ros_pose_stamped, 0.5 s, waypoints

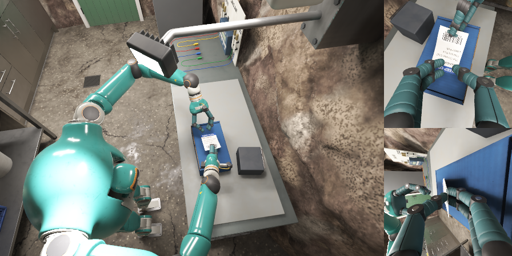R 521 111 137, 23 84 -49, 2 -51 -86, 0, tips 0 -8 145, 12 5 146, -12 5 145. L 501 214 160, 19 -60 -78, -96 -29 -1, 14, tips 0 17 146, 12 -15 147, -12 -15 147. Base. Camera 396 -277 1005, 4 51 -86, 99 -14 -3
right_pose: {position: {x: 0.5207, y: 0.1106, z: 0.1367}, orientation: {x: -0.862, y: 0.050, z: -0.106, w: 0.493}}
right_gripper: {position: 0.0000}
right_thumb: {thumb_x: 0.0000, thumb_y: -0.0078, thumb_z: 0.1447}
right_index: {index_x: 0.0115, index_y: 0.0053, index_z: 0.1460}
right_middle: {middle_x: -0.0115, middle_y: 0.0047, middle_z: 0.1453}
left_pose: {position: {x: 0.5005, y: 0.2142, z: 0.1602}, orientation: {x: 0.756, y: -0.563, z: 0.271, w: 0.195}}
left_gripper: {position: 0.0142}
left_thumb: {thumb_x: 0.0000, thumb_y: 0.0166, thumb_z: 0.1455}
left_index: {index_x: 0.0115, index_y: -0.0146, index_z: 0.1465}
left_middle: {middle_x: -0.0115, middle_y: -0.0147, middle_z: 0.1465}
base: {forward: 0.0000, left: 0.0000, turn_left: 0.000}

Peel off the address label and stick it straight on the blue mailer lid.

right_pose: {position: {x: 0.5202, y: 0.1078, z: 0.1323}, orientation: {x: -0.862, y: 0.050, z: -0.106, w: 0.493}}
right_gripper: {position: 0.0002}
right_thumb: {thumb_x: 0.0000, thumb_y: 0.0024, thumb_z: 0.1395}
right_index: {index_x: 0.0115, index_y: -0.0022, index_z: 0.1430}
right_middle: {middle_x: -0.0115, middle_y: -0.0028, middle_z: 0.1417}
left_pose: {position: {x: 0.5029, y: 0.1962, z: 0.1347}, orientation: {x: 0.756, y: -0.562, z: 0.272, w: 0.195}}
left_gripper: {position: 0.0152}
left_thumb: {thumb_x: 0.0000, thumb_y: 0.0174, thumb_z: 0.1456}
left_index: {index_x: 0.0115, index_y: -0.0153, index_z: 0.1468}
left_middle: {middle_x: -0.0115, middle_y: -0.0154, middle_z: 0.1467}
